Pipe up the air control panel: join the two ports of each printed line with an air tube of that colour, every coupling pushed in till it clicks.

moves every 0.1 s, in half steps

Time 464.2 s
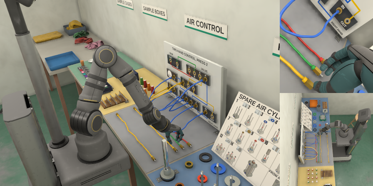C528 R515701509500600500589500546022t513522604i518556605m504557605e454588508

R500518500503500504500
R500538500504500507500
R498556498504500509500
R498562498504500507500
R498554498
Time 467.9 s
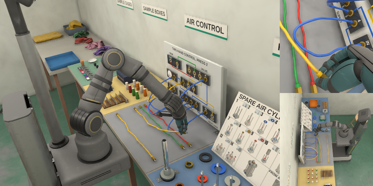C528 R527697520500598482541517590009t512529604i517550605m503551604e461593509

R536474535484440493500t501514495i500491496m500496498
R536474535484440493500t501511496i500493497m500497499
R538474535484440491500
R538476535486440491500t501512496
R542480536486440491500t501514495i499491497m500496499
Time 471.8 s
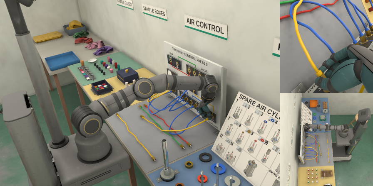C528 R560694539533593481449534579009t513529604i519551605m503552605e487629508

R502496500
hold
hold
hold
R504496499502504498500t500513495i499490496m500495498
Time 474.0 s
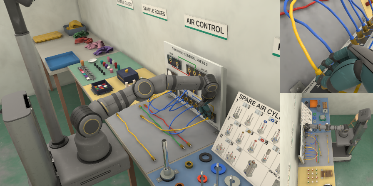C528 R562694539533592480455534582006t515532603i521551605m503552605e487630508

Rt499504498i497494497m500499498
Rt498492501i497504500m500504500
Rt498490501i498506500m501505500
R504498497502500498500t498489501i498506500m501504500
R499500496506496489500t499493501
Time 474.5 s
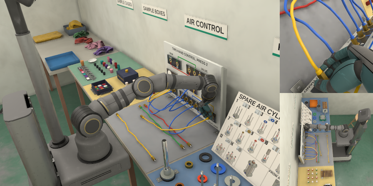C528 R562694539534592480455534582020t513524604i518556605m504556605e486628508

R493500495513492477500t500498500i500501500
R489500494519486463500
R484502493523484456500i500499500m499499500
R484504491525482452500i500499500
R484506491526482450500
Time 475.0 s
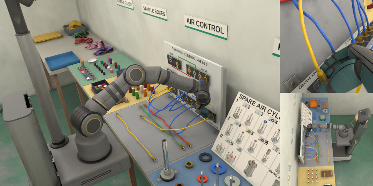C528 R561694539555583496456534583023t513521604i518557605m503557605e478612510

R486508491524480448500
R486508491524480448500
R486508491524480448500
R488508490524480450500
R490506490524478448500
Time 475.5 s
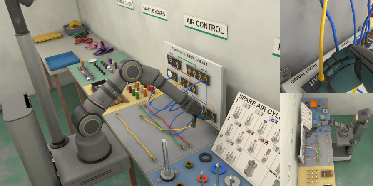C528 R559695538578560516457534584022t513522604i518557605m503556605e477603501

R492506489524478448500
R494506489526478448500
R494508491526480450500
R496506491523482452500
R494506493518486459500
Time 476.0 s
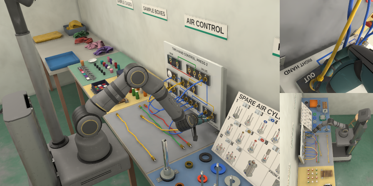C528 R557695537590523538457534583022t513522604i518557605m503556605e483608497

R497502495513490473500
hold
hold
hold
hold
R500500498t500504500i500495500m500495500
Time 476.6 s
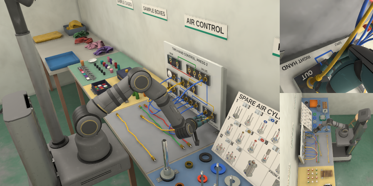C528 R557695536590510542457534583022t513522604i518557605m503556605e485612496

R498502500
Rt500504500i500495500
R498502500t500504500i500495500m500495500
Ri500495500
Rt500503500
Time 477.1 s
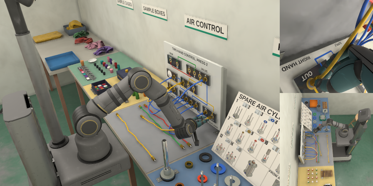C528 R557695536590510542457535583010t513527604i518549606m503549605e485612496

R502498500t500504500
Rt499500500
R506496501t500506498i500495498m501497499
R509494502t500501500i501500500m500499500
R513494505t501506499i500496499m500498500
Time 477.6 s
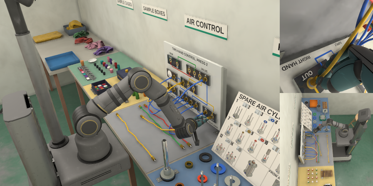C528 R557695537590510542457534583003t513530604i518546605m503547605e485612496

R518494506t502514495i499491496m500496498
R520496508500502500500t502519492i498487494m501494497
R522496510t501513495i499490496m501496498
R525496511t501507498i500493498m500500501
R527496511t500503499i501496499m500502501
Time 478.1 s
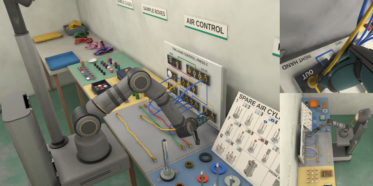C528 R558695537590510542457535584000t513533603i518546605m504543603e485612496

R525498511
R520498508500500500500
hold
hold
hold
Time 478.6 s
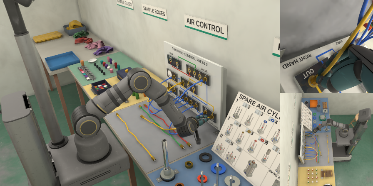C528 R559695537590511542457534583000t514532603i518545604m504545604e486612496

R513498503
R506498501t500501500i499500500m500503500
R502498498t499495501i500506501m500508501
R495498497t499490501i500511501m500511501
R491498496t500490501i500511501
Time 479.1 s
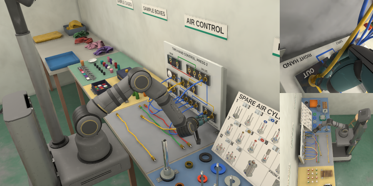C528 R559695537590511542457534584014t513527604i518552605m504553605e485612496

R486498493i500509500
R486498493t500497500i500503500
R488498492
Ri500499500
hold
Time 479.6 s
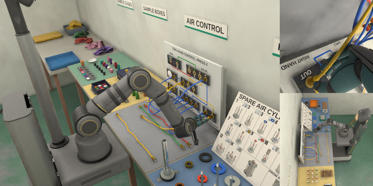C528 R556694536590510542457534584022t513522604i518557605m504557605e485610496

hold
hold
R484486493495500513500
R468474484489500527500
R450458476480496541500
R438454470473494549500
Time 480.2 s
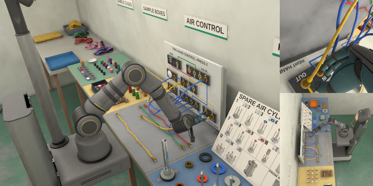C528 R551691534587526542451533581022t513522604i518557605m504557605e481604495

R433458465466488552500
R431464462462482553500
R433474461459476549500
R433480461457472548500
R435486463457470548500
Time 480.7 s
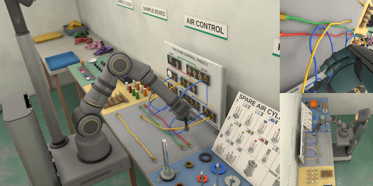C528 R536686526566564540430533563022t513522604i518557605m504557605e469591494

R435488463457470548500
R435490463457470548500
R435490463457468546500
R435490465457468546500
R436490467457468546500
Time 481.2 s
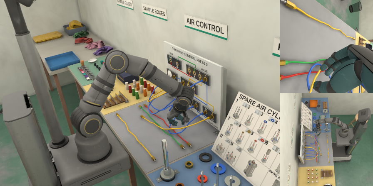C528 R523685519537588530412524540022t513522604i518557605m504557605e466590497

R436490469459468546500
R440492470460470543500
R450494474465474536500
R459496478471480529500
R475496487483488518500
